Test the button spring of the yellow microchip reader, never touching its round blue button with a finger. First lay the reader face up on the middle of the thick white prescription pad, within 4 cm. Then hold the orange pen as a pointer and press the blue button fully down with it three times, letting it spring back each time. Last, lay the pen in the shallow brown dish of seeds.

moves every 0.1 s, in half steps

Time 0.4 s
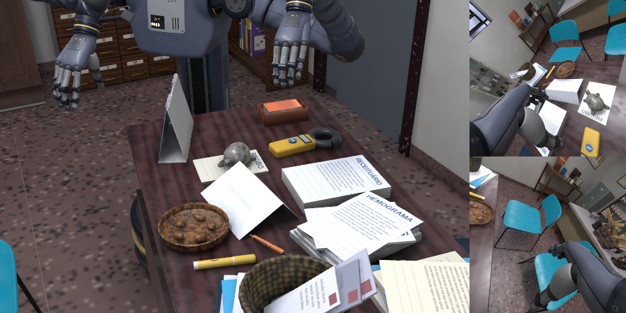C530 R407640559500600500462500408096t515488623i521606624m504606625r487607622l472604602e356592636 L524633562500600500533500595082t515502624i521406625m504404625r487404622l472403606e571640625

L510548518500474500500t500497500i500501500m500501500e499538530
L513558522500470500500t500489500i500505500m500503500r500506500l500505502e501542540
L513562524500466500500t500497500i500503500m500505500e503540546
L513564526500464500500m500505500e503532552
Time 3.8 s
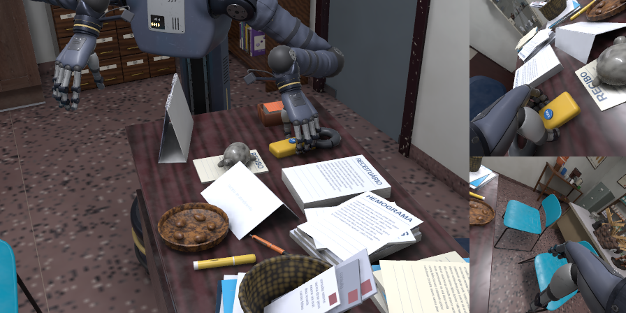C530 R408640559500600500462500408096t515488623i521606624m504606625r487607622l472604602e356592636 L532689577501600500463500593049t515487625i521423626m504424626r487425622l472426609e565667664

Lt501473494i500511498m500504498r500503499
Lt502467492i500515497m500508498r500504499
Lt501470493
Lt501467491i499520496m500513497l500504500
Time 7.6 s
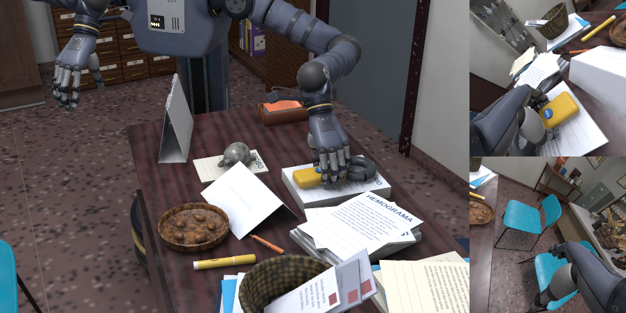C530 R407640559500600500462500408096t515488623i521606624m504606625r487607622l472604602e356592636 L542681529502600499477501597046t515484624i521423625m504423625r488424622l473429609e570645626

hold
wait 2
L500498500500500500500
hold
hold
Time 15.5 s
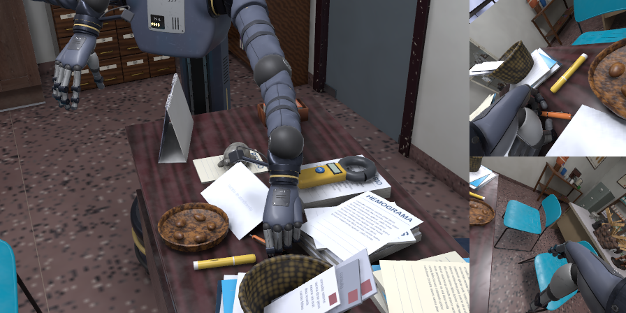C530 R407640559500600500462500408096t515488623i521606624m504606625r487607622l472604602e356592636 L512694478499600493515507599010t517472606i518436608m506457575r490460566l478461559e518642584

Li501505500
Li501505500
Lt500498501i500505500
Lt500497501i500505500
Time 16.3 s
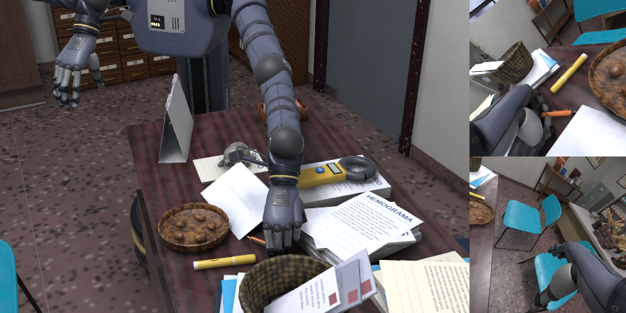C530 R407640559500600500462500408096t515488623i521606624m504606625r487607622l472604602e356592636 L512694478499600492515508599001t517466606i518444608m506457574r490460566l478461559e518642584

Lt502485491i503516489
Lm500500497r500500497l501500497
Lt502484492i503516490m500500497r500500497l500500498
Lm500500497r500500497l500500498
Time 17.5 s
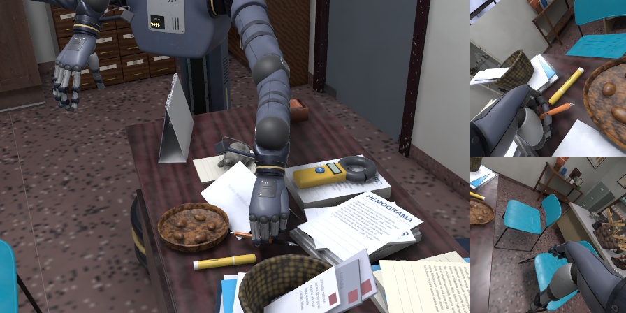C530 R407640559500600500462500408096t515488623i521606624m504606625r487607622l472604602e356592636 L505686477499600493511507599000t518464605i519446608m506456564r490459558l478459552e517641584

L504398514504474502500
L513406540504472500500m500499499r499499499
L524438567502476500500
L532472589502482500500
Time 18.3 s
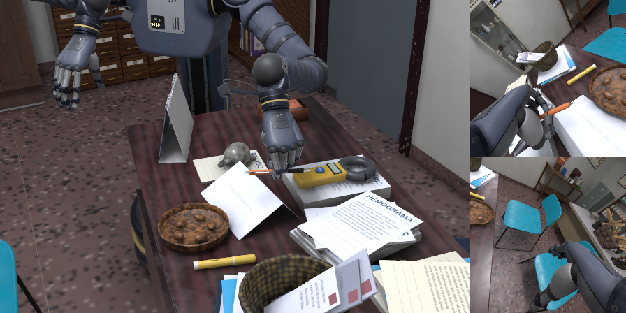C530 R408640559500600500462500408096t515488623i521606624m504606625r487607622l472604602e356592636 L515666507500600495481505598000t518464605i519446608m506455562r490458556l478458550e546649600

L537500605504488500500
L537502603504488502500
L537502603504488502500
L537502605504488500500e568476576
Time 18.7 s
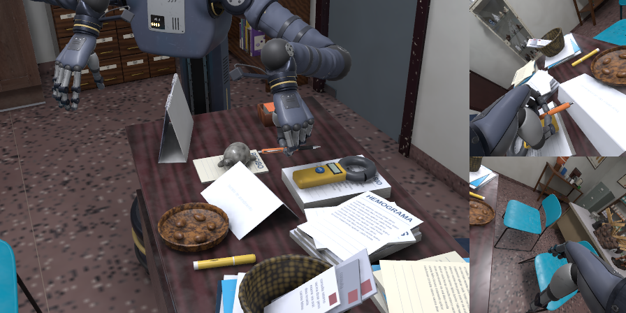C530 R408640559500600500462500408096t515488623i521606624m504606625r487607622l472604602e356592636 L523666530500600495472504596000t518464605i519446608m506455562r490458556l478458550e563647615

L537500605504490500500e552492577
L535500605504490500500e534518579
L535500603504488502500
L539502603506486500500
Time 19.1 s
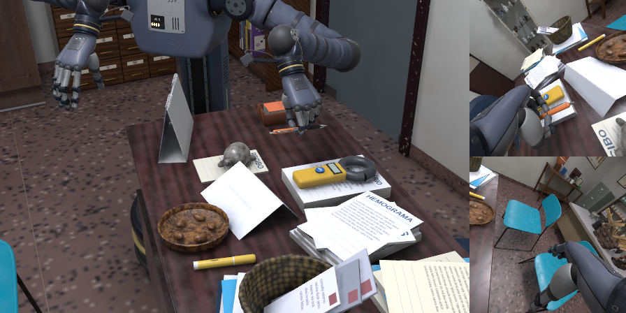C530 R407640559500600500462500408096t515488623i521606624m504606625r487607622l472604602e356592636 L530665552500600496464504593000t518464605i519446608m506455562r490458556l478458550e570651633

L541504605506486500500
L539504603504486500500
L534524595504484500500
L530552581506480498500
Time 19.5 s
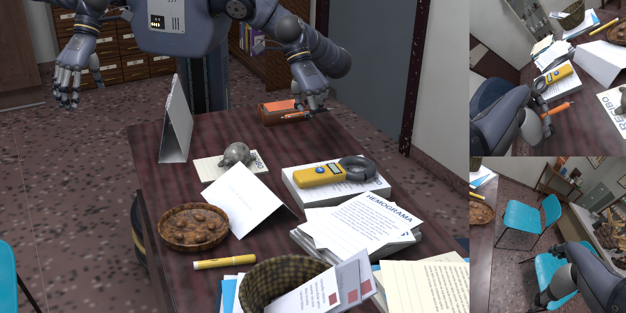C530 R408640559500600500462500408096t515488623i521606624m504606625r487607622l472604602e356592636 L538667574499600497453502588000t518464605i519446608m506455562r490458556l478458550e568663651

L519572556506478498500
L509576526504480500500e483520556
L504564508502484500500e489512534
L502546502502490500500e492508518
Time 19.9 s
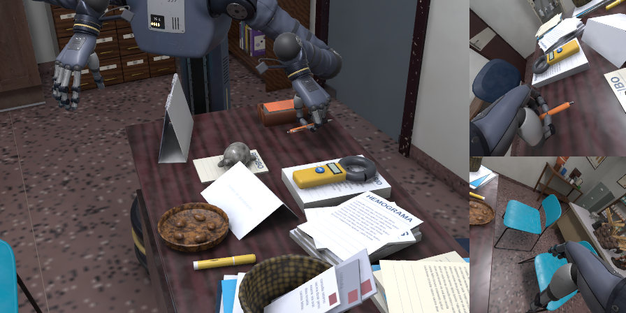C530 R408640559500600500462500408096t515488623i521606624m504606625r487607622l472604602e356592636 L541682581500600500441500581000t518464605i519446608m506455562r490458556l478458550e564669664

L500526502502494500500
L500510500
L500502500
hold
hold
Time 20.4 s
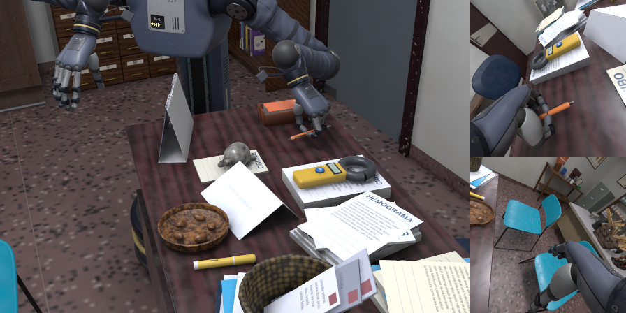C530 R408640559500600500462500408096t515488623i521606624m504606625r487607622l472604602e356592636 L541686581500600501439500579000t518464605i519446608m506455562r490458556l478458550e563670665

L500506500
L500514500
L498522500
L498530500
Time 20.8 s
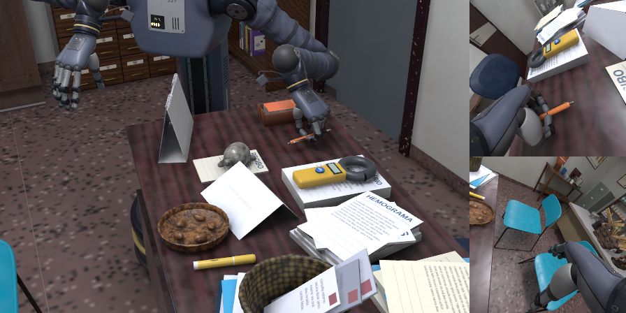C530 R407640559500600500462500408096t515488623i521606624m504606625r487607622l472604602e356592636 L541689581500600501439499579000t518464605i519446608m506455562r490458556l478458550e562670666

L500528500498502500500
L500522500
L500516500
L498512500
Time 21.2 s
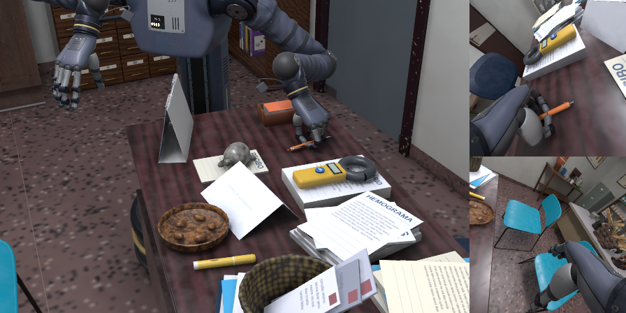C530 R408640559500600500462500408096t515488623i521606624m504606625r487607622l472604602e356592636 L541694581500600500440500580000t518464605i519446608m506455562r490458556l478458550e561671669

L498508500
L500506500
L500506500
hold
L500506500
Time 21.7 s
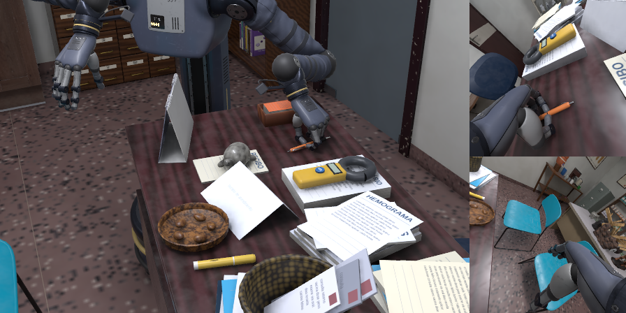C530 R407640559500600500462500408096t515488623i521606624m504606625r487607622l472604602e356592636 L541694581500600499439501580000t518464605i519446608m506455562r490458556l478458550e561672670

hold
L500500500500500500500
hold
hold
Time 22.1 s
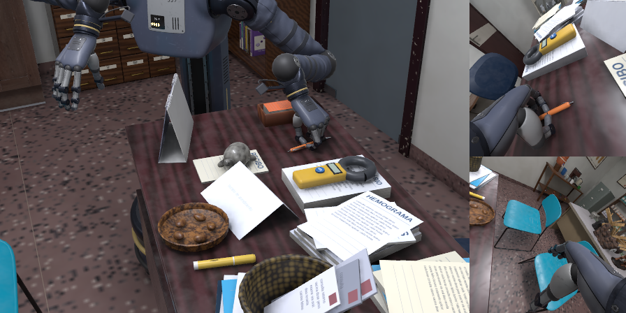C530 R408640559500600500462500408096t515488623i521606624m504606625r487607622l472604602e356592636 L541694581500600499439501580000t518464605i519446608m506455562r490458556l478458550e561672670

hold
hold
Lt501492497i502509495
Lt500499500i500501500
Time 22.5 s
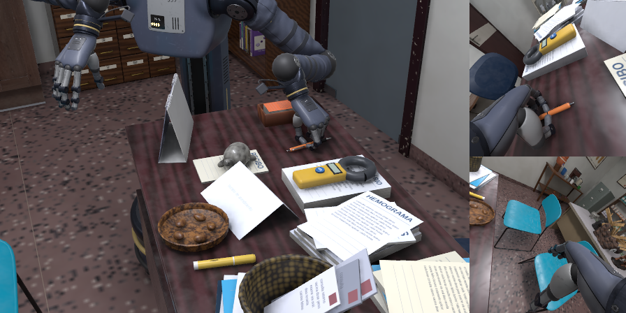C530 R407640559500600500462500408096t515488623i521606624m504606625r487607622l472604602e356592636 L541694581500600499439501580000t518465606i520446608m506455562r490458556l478458550e561672670

Lt500501500i499499500
Lt500503500i499497500
Lt500504499i499496499
Lt500505500i499493500m500501503r500501502l500501501
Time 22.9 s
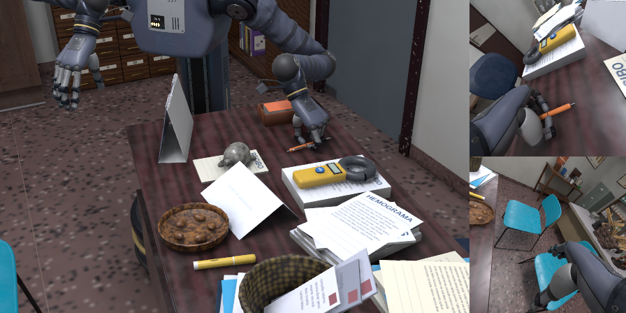C530 R408640559500600500462500408096t515488623i521606624m504606625r487607622l472604602e356592636 L541694581500600499440501580005t518469605i518442608m506455562r490458556l478458550e561672670

Li499492500m500501506r501503503l501502505
L500500500t500499501r500501506l500501504
Lm500500506r500500504l500500504
Li500499500m500500506r500500503l501501504
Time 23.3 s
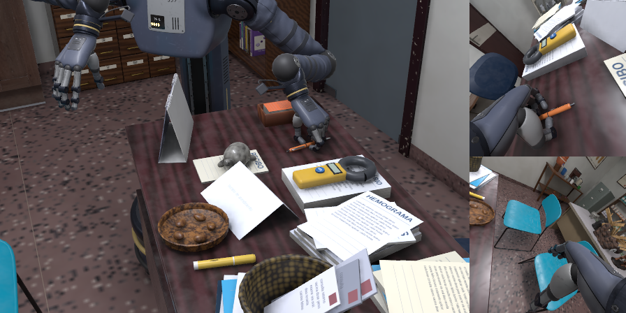C530 R407640559500600500462500408096t515488623i521606624m504606625r487607622l472604602e356592636 L541694581500600499439501580008t518469606i518436608m506456570r490460562l478460556e561672670

Lm500501505r500500502
Li500501500r500500502l501501503
Lr500500502
Lt499496500i500504500r500500502
L500500500502500500500i500505500
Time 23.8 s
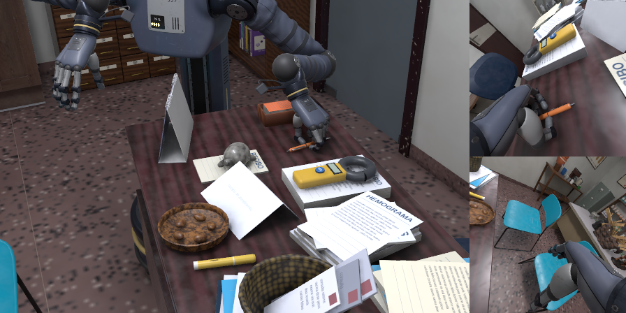C530 R408640559500600500462500408096t515488623i521606624m504606625r487607622l472604602e356592636 L541695581500600499439501580006t518468606i518437608m506457574r490460565l479461559e561672670

Lt500497500
L500504500t500498500i500505500
Li500505500
Lt501500500
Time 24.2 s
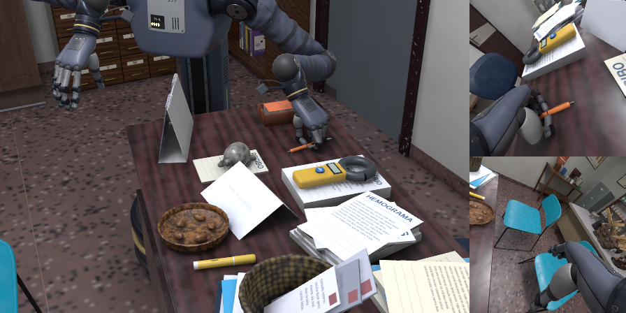C530 R407640559500600500462500408096t515488623i521606624m504606625r487607622l472604602e356592636 L541694581500600500439500580000t517464607i518442608m506457574r490460566l479461559e561672670

L500506500t501499498i501502498
L500508500t501492494i501508495m500500498r500499498l500500498
L498508502t502485491i503512492m500500497r500500497
Lt502485492i503513493m500500497r500500497l501500497
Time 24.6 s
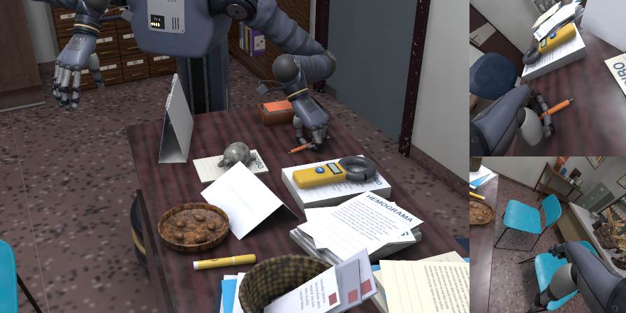C530 R407640559500600500462500408096t515488623i521606624m504606625r487607622l472604602e356592636 L541695581500600500439501580000t518463604i519444606m507457572r490460564l479461558e561672670

Li503515492m500500497r500500497
L498508502m500500497r500500497l501499498
Lm500500497r500500497l500500498
L498510502m500500497r500500497l500500498
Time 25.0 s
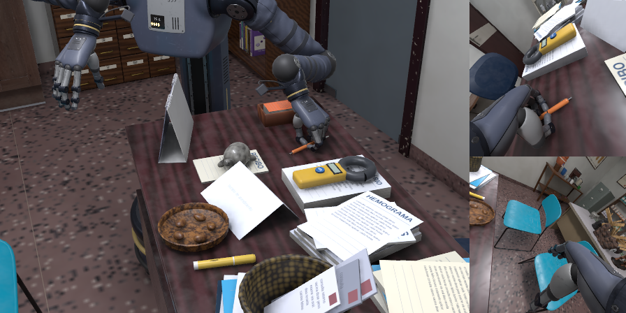C530 R407640559500600500462500408096t515488623i521606624m504606625r487607622l472604602e356592636 L541695581500600499439501579000t518462604i519444607m507457568r490460560l479460555e561672670

hold
Li503515491m500500497r500499498l500499498
hold
hold
L500494500500500504500t501487493m500499498r499499499l500499499
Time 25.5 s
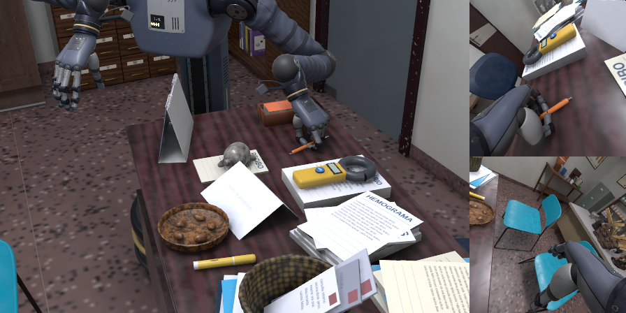C530 R407640559500600500462500408096t515488623i521606624m504606625r487607622l472604602e356592636 L541695581500600499439501579000t518462604i519444607m507457564r490459558l479460552e560672670

L500484502500502506500
L502460502498504510500
L502438502498506516500i503515490m500499500r500499499l500499499
L504414500496508520500
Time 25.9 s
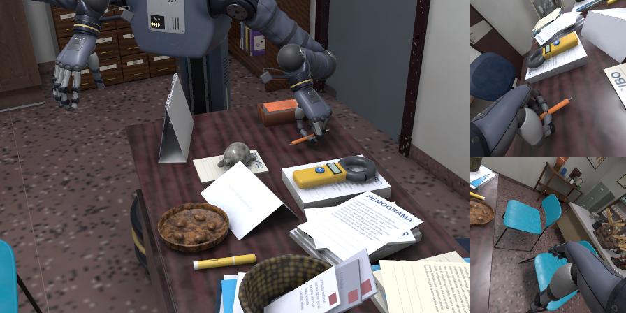C530 R407640559500600500462500408096t515488623i521606624m504606625r487607622l472604602e356592636 L541687581492600498441497581000t518462605i519444607m507455563r490458557l478458552e561672669

L504400498497510522500
R500500500 L506400492495512526500e525476461
L506408486495512532500e541454473
L504422480493514534500e536454479
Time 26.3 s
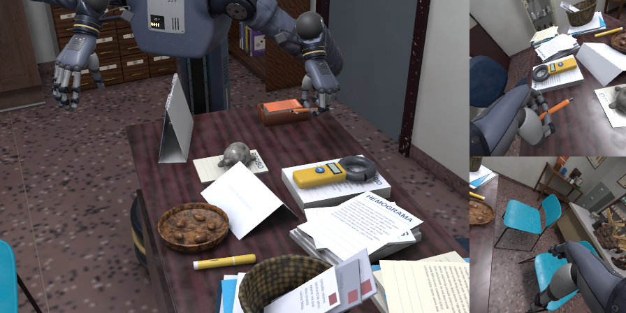C530 R407640559500600500462500408096t515488623i521606624m504606625r487607622l472604602e356592636 L541666579473596496450489586000t518462605i519444607m507455563r490458556l478458551e566666662

L503436472493514534500e517476474
L503454464493514534500
L503464460493514534500
L503474458493512534500
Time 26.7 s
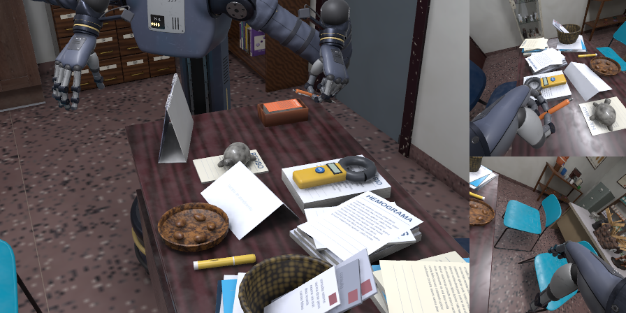C530 R407640559500600500462500408096t515488623i521606624m504606625r487607622l472604602e356592636 L541654572449586496463482591000t518462605i519444607m507455563r490458556l478458551e568663655

L501480456493512534500
L501488454493514534500
L501492452493514534500
L501498450493512534500
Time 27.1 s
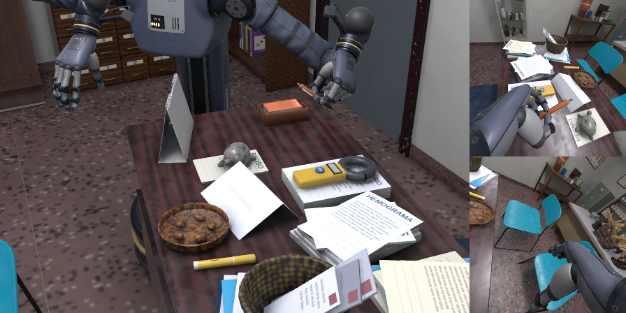C530 R407640559500600500462500408096t515488623i521606624m504606625r487607622l472604602e356592636 L540650562428569498478479595000t518462605i519444607m507455563r490458556l478458551e566664648

L501500450493512532500
L501502450493512532500t501487494i503516489r500499500
L499504448493512534500
L499506446491512534500
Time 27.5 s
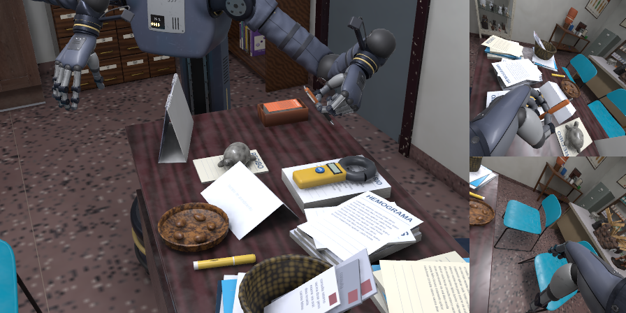C530 R407640559500600500462500408096t515488623i521606624m504606625r487607622l472604602e356592636 L540650551413549503493480598000t518462605i519444607m507455563r490457556l478458551e564665639

L499506448493512534500
L499506448493512532500
L499506446493512532500
L497506446493512534500
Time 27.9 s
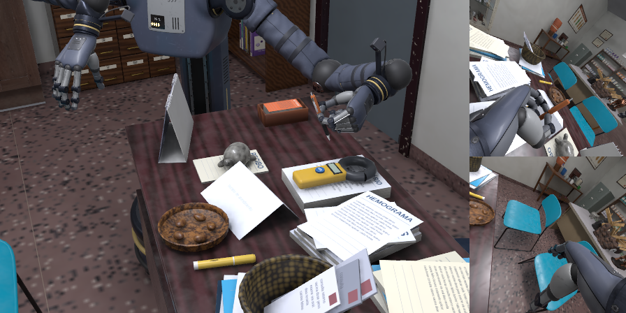C530 R407640559500600500462500408096t515488623i521606624m504606625r487607622l472604602e356592636 L539650539404526511507486599000t518463605i519444607m507455563r490457556l478458551e559664627

L497506448493512534500
L497514456495510528500
L497522468495508524500
L498528484496506516500
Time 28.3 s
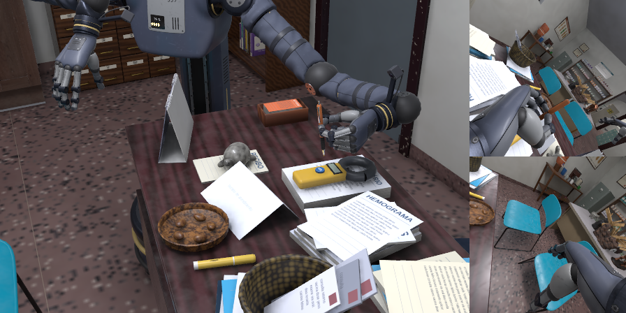C530 R407640559500600500462500408096t515488623i521606624m504606625r487607622l472604602e356592636 L539652530402504518518493598000t518463605i519444607m507455563r490457556l478458551e553660614

L498530494498504510500
L500518500
L500506500
hold
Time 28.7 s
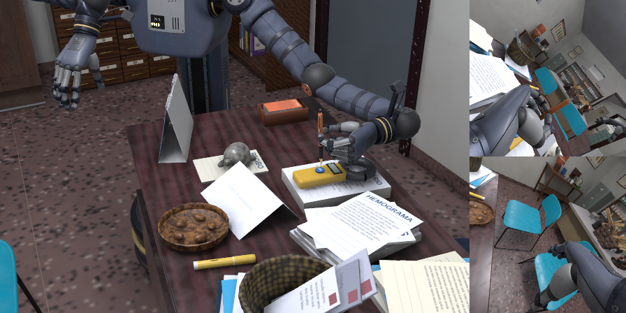C530 R408640559500600500462500408096t515488623i521606624m504606625r487607622l472604602e356592636 L538656529402500520520495598000t518463605i519444607m507455563r490457556l478458551e551659612

hold
L500502502498498500500
L500506502
L500512502496500502500i504516488
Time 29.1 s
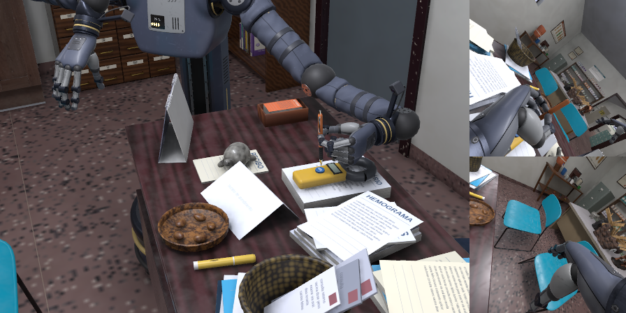C530 R407640559500600500462500408096t515488623i521606624m504606625r487607622l472604602e356592636 L539657530402500519519496598000t518463605i519444607m507455563r490457556l478458551e551660612

L500516502
L498516500
L498512500
L500508500
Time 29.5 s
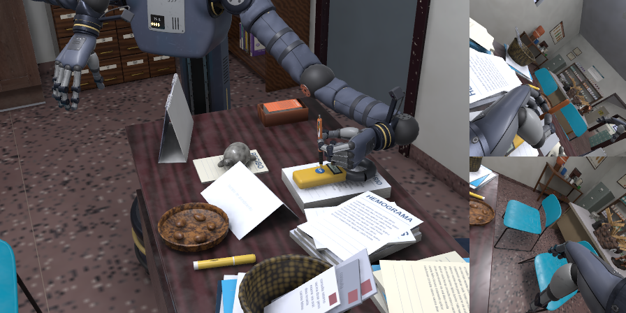C530 R407640559500600500462500408096t515488623i521606624m504606625r487607622l472604602e356592636 L538660530402499520520498598000t518463605i519444607m507455563r490457556l478458551e550660612

L500508500
L500508500500500500500
hold
L500506500
hold
L500504500
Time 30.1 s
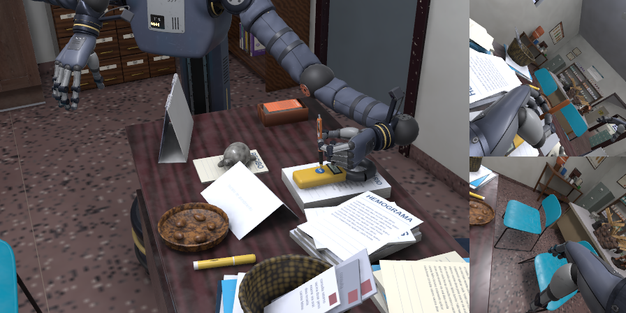C530 R407640559500600500462500408096t515488623i521606624m504606625r487607622l472604602e356592636 L538660530402500520520498598000t519463605i519445607m507455563r490457556l478458551e550660611

L500496500t500487494i504516487
L500486500
L496486498
L494492498
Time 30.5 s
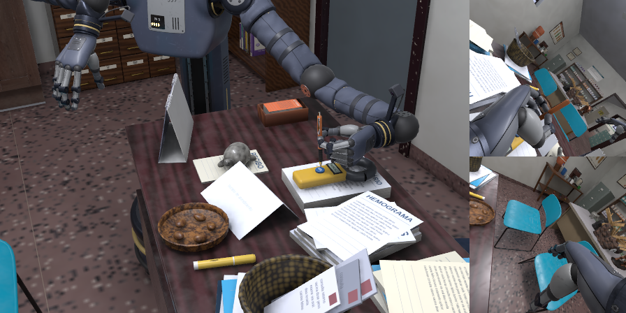C530 R408640559500600500462500408096t515488623i521606624m504606625r487607622l472604602e356592636 L538658529402500520520498598000t518463605i519445607m507455563r490457556l478458551e550660612

L496502500
L498510500
L500512500
L500510500
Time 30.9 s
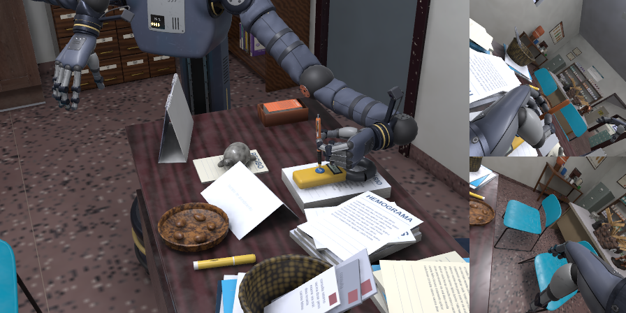C530 R408640559500600500462500408096t515488623i521606624m504606625r487607622l472604602e356592636 L538660529402499520520498598000t518463605i519445607m507455563r490457556l478458551e550661612

L500508500
L500506500
hold
L500506500
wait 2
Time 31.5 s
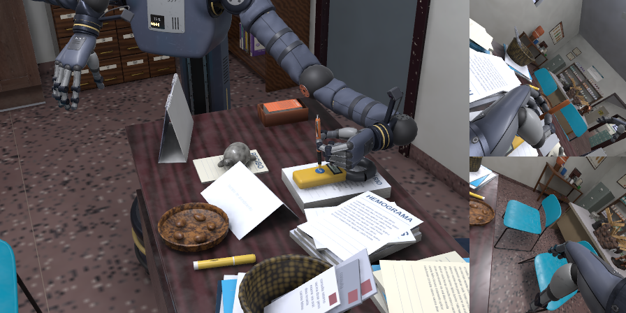C530 R407640559500600500462500408096t515488623i521606624m504606625r487607622l472604602e356592636 L538660530402500520520498598000t518463605i519445607m507455563r490457556l478458551e549661612

L500496500
L500488500
L500486500
L500492500
